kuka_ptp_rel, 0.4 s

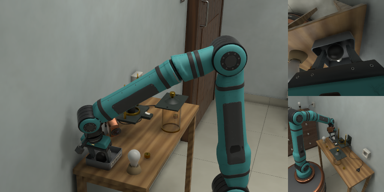R joints -6 3 119 -19 68 125, 598 -15 770, -12 -32 -94, 94 -35 0, 64. Camera 335 1326 1662, 6 -91 -41, -100 -7 1

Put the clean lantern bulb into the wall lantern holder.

PTP_REL {A1 -0.14, A2 -3.92, A3 -0.39, A4 0.47, A5 -0.68, A6 -14.27}
